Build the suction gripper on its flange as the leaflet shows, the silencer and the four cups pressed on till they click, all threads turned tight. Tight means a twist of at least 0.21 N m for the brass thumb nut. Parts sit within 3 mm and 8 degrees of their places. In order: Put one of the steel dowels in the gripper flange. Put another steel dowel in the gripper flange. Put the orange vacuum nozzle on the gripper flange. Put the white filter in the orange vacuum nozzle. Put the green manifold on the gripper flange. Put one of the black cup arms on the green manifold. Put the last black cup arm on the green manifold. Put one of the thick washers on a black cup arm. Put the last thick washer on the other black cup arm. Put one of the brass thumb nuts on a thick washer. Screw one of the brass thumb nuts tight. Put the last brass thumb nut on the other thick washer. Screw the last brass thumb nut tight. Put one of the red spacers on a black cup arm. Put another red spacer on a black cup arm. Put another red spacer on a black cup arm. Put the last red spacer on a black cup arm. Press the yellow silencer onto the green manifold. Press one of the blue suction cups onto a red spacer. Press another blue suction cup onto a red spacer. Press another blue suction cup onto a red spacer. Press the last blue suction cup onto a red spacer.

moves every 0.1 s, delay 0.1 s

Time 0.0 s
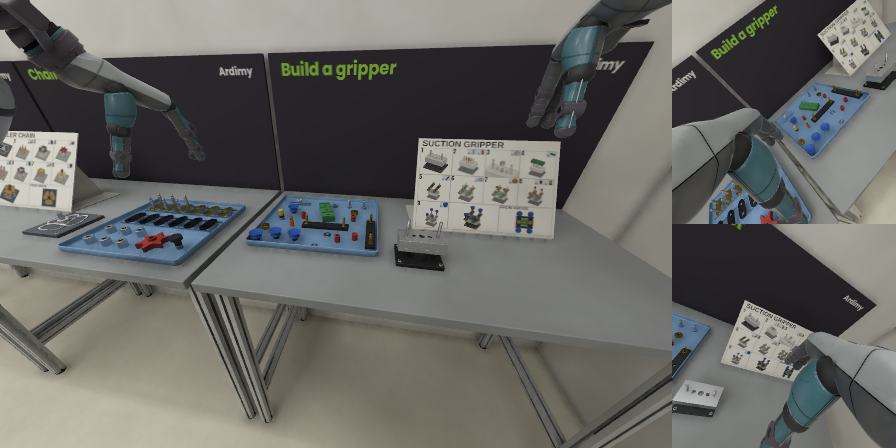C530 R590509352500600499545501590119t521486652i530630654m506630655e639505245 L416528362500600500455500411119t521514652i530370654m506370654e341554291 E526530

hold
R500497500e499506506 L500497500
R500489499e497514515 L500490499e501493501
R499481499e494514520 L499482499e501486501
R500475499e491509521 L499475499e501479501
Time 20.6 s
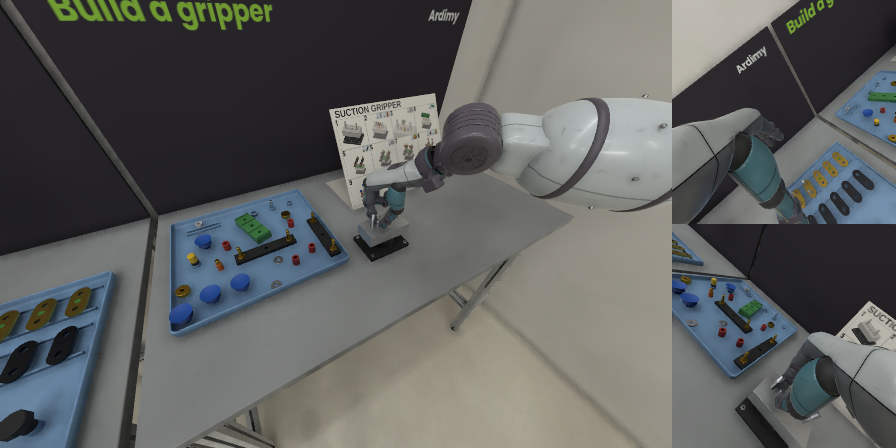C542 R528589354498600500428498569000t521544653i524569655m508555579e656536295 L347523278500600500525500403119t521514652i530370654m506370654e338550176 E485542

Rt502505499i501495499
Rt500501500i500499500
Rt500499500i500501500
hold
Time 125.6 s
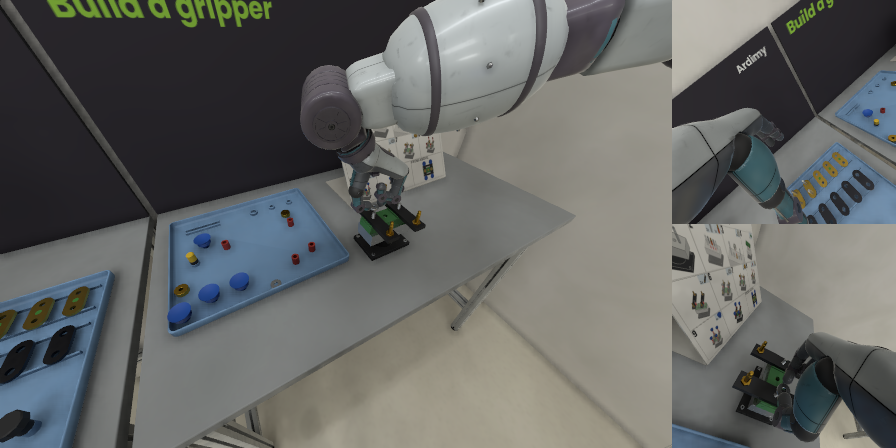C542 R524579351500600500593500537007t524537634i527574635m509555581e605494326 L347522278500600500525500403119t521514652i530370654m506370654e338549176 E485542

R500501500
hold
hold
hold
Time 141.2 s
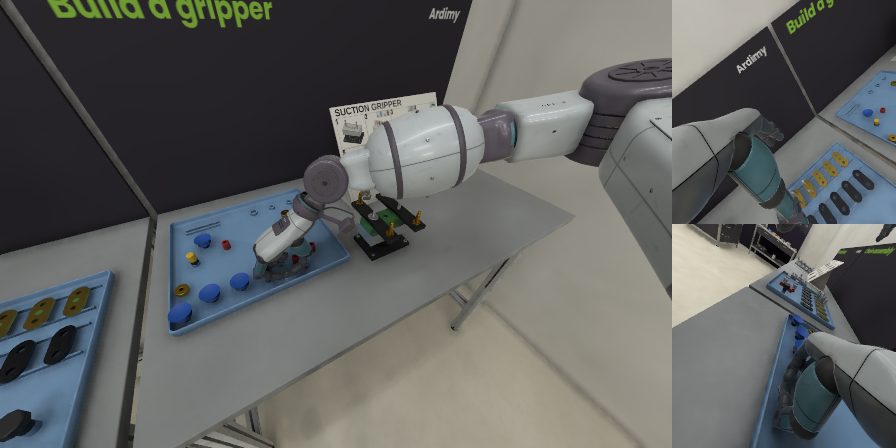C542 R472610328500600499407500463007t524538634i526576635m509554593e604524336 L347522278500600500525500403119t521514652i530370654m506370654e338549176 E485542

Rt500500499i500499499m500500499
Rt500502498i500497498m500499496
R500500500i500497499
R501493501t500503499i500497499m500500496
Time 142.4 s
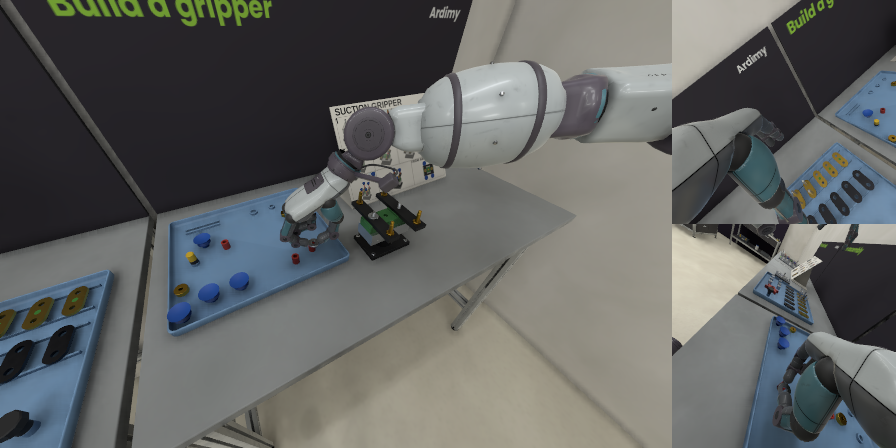C542 R493588338499600501402499479007t524538633i527575635m509555581e627516321 L347522278500600500525500403119t521514652i530370654m506370654e338549176 E485542

R544480521499510499500
R544480522500510499500e533501471
R544480522500510499500e530502472
R544480522500510499500e528502472
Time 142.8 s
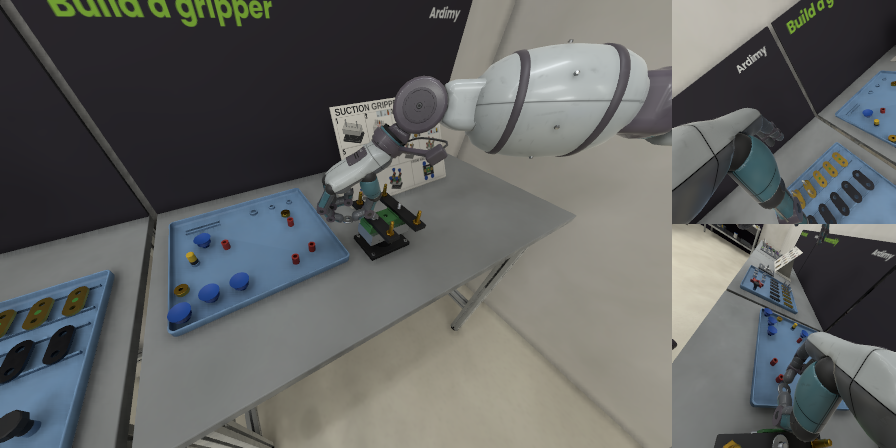C542 R512579347499600500400499494007t524538633i527575635m509555581e642518309 L347522278500600500525500403119t521514652i530370654m506370654e338549176 E485542

R545482522500510499500e525504473
R543485521500509499500e522505475
R540489520500508499500e519506478
R535496518500508499500
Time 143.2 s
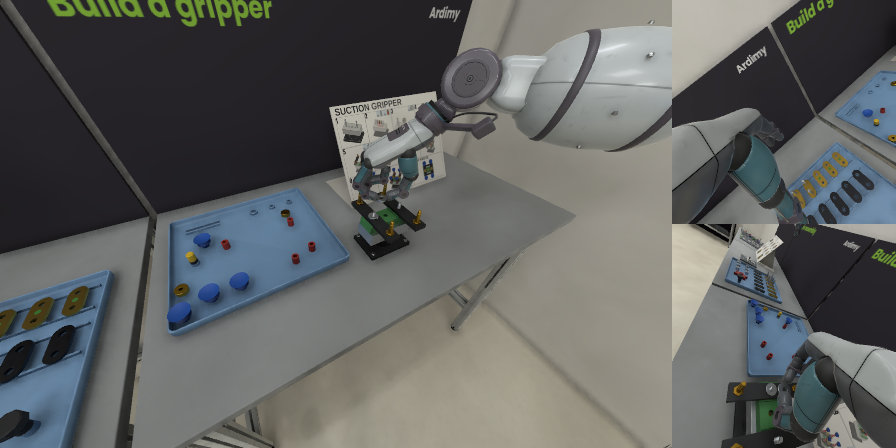C542 R533572358499600500400499509007t524538633i527575635m509555581e652520298 L347522278500600500525500403119t521514652i530370654m506370654e338549176 E485542

R529504515500507499500
R520512510500505500500
R511516506
R504515502500501499500
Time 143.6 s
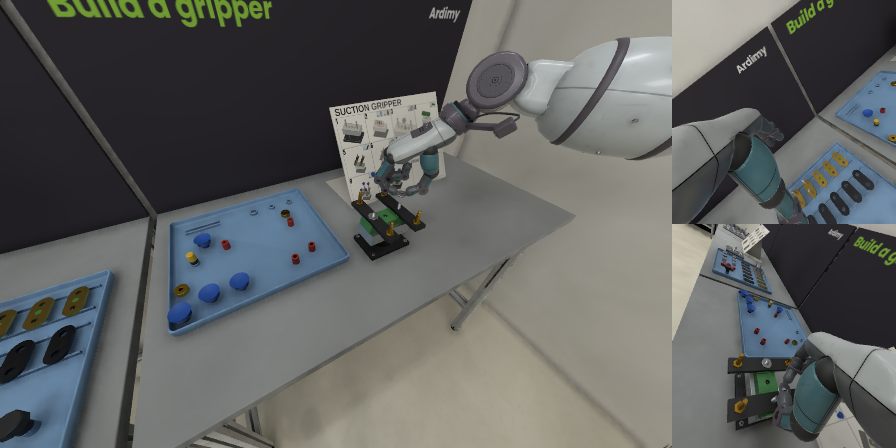C542 R540577361499600500401499515007t524538633i527575635m509555581e656524293 L347522278500600500525500403119t521514652i530370654m506370654e338549176 E485542

R501511501
R500506500
hold
hold
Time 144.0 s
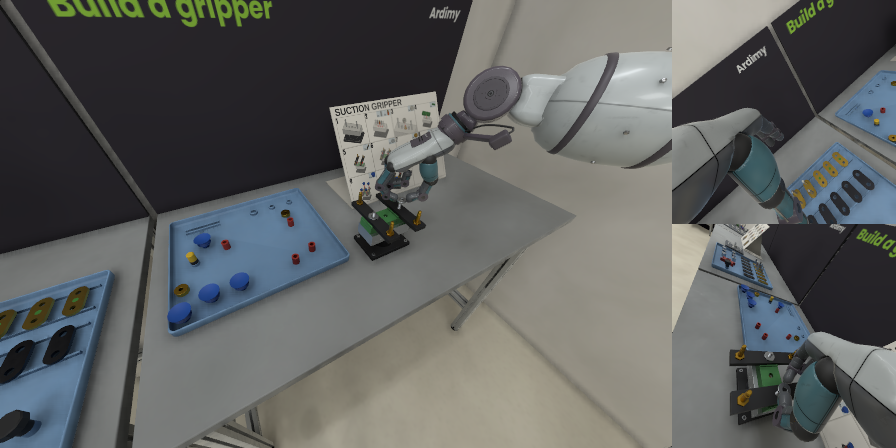C542 R540580361500600500401500515007t524538633i527575635m509555581e656525293 L347522278500600500525500403119t521514652i530370654m506370654e338549176 E485542

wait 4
R499503499
R498505499
R498506500
R499506500
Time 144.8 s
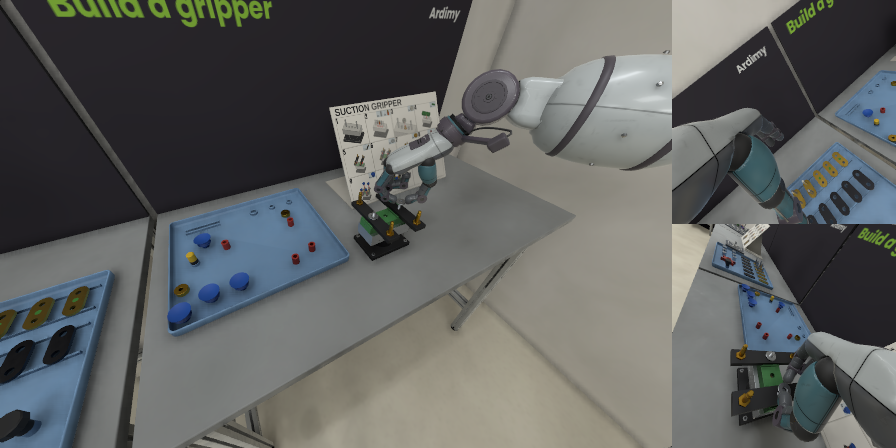C542 R540581361500600500401500515007t524538633i527575635m509555581e656525293 L347522278500600500525500403119t521514652i530370654m506370654e338549176 E485542

R500504500
hold
hold
R500503500
R500506500
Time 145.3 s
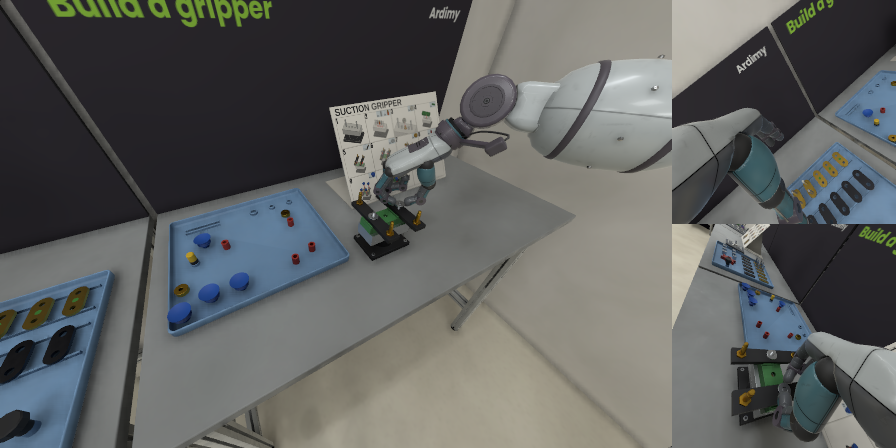C542 R540583361500600500401500515007t524538633i527575635m509555581e656526293 L347522278500600500525500403119t521514652i530370654m506370654e338549176 E485542

R500507500
R500505500e500499500
Re500498500
hold
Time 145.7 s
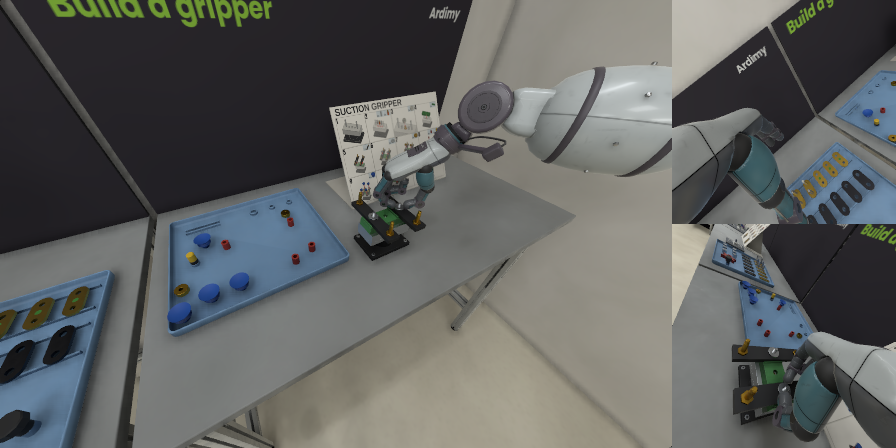C542 R540585361500600500401500515007t524538633i527575635m509555581e656526293 L347522278500600500525500403119t521514652i530370654m506370654e338549176 E485542

hold
hold
R500500500t501502500i501497499
Rt500501500i500499500
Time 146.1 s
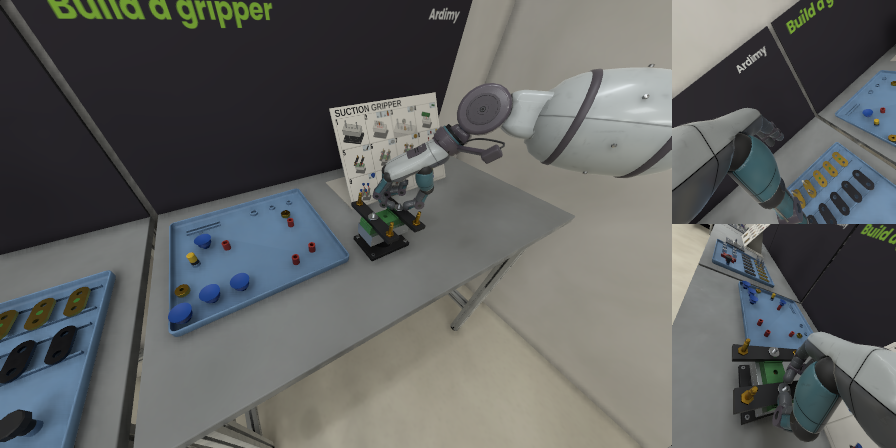C542 R540586361500600500401500515007t524537633i527575635m509555581e656527293 L347522278500600500525500403119t521514652i530370654m506370654e338550176 E485542

Rt500499500i500501500
hold
Rt500499500i500502500
Rt500497500i499505500m500499504
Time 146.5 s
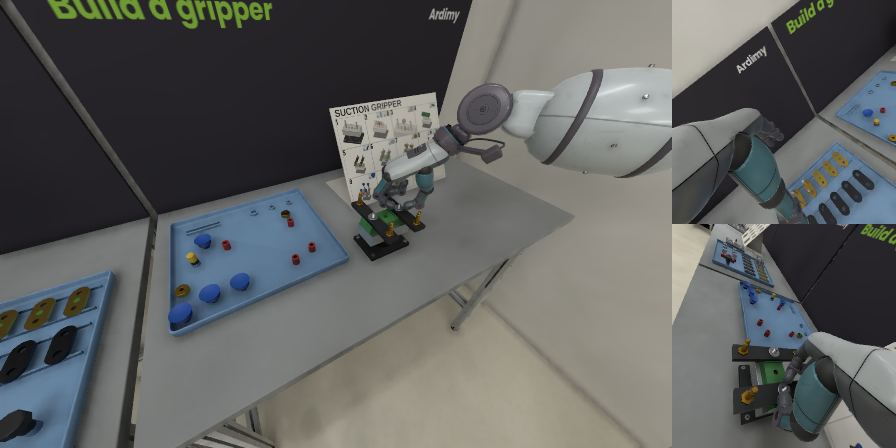C542 R540586361500600500401500515008t524537633i527576635m509555581e656527293 L347522278500600500525500403119t521514652i530370654m506370654e338550176 E485542

Rt500495500i499507500m500500507
Rt500497500m500500508
Rm500500507
Rm500500505
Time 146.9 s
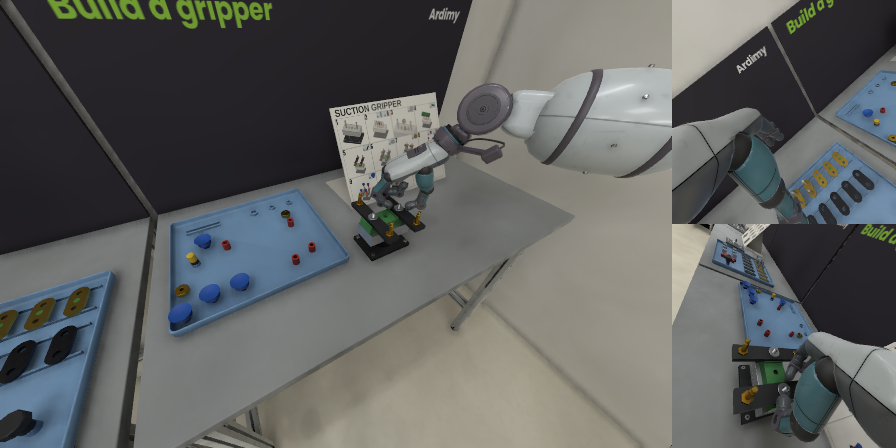C542 R540586361500600500401500515015t524533633i526583635m509554589e656527293 L347522278500600500525500403119t521514652i530370654m506370654e338550176 E485542

hold
hold
R500494500m500500501
R500488500
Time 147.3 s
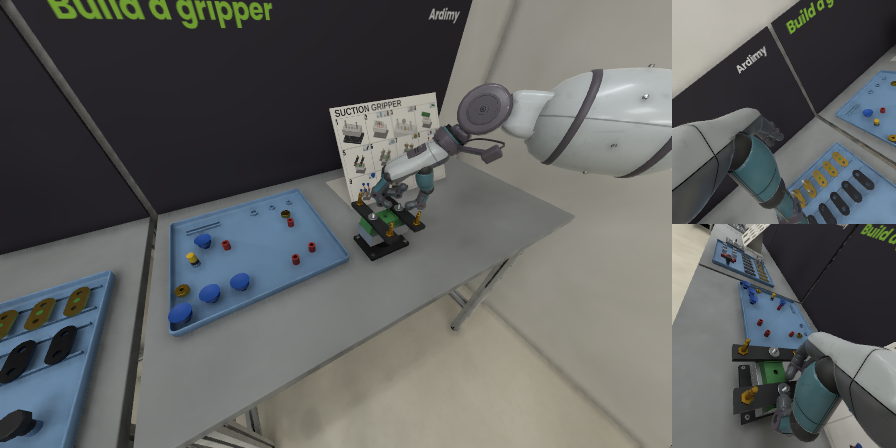C542 R540585361500600500401500515015t524533633i526583635m509554592e656526293 L347522278500600500525500403119t521514652i530370654m506370654e338550176 E485542

R500484500
R500484500
R500486500
R500491500
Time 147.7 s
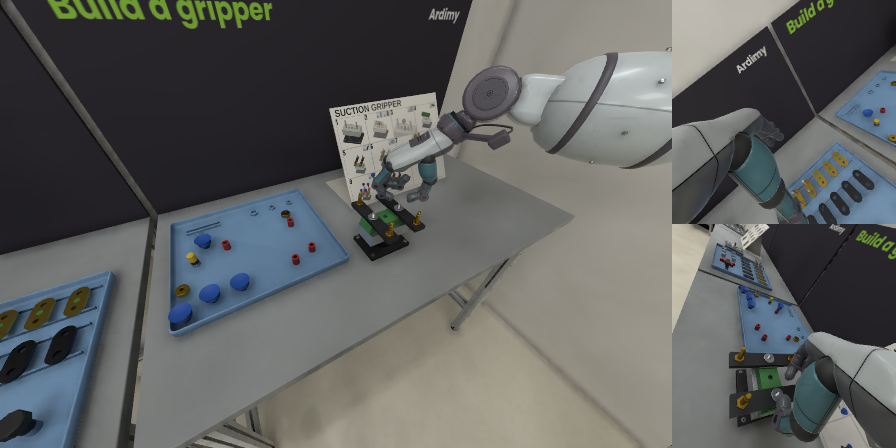C542 R540578361500600500401500515015t524533633i526583635m509554593e656525293 L347522278500600500525500403119t521514652i530370654m506370654e338550176 E485542

R500495500
hold
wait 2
Rt500499501i500502502m500500501
Rt501492510i500511512m499501514
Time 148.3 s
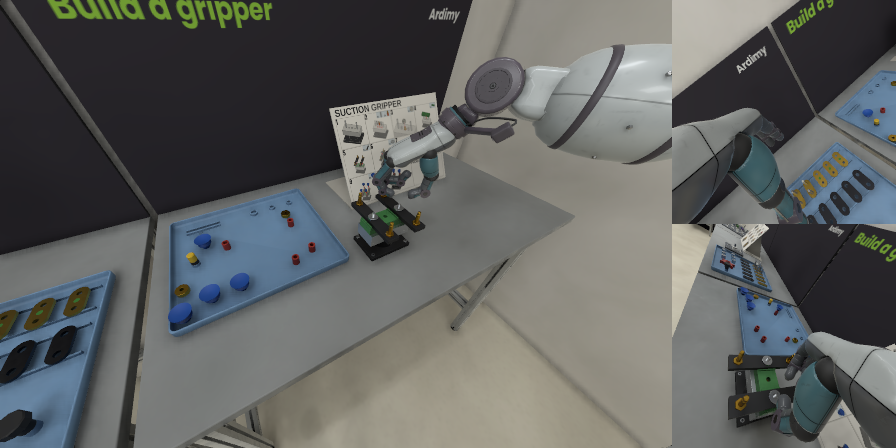C542 R540577361500600500401500515015t524533633i526583636m509554593e656525293 L347522278500600500525500403119t521514652i530370654m506370654e338550176 E485542

Rt501478518i502528519m498512538
Rt501462518i503539515m499547556
Rt500467510i506533505m501572545
Rt497474501i507518500m502563523
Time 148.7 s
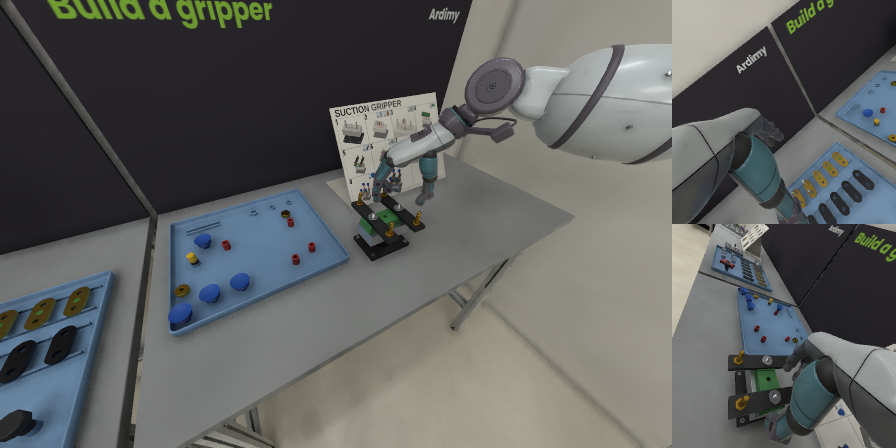C542 R540577361500600500401500515091t525498654i528623655m507595651e656525293 L347522278500600500525500403119t521514652i530370654m506370654e338550176 E485542

Rt496488498i505507499m502531503
Rm501511500
hold
Rm500503500
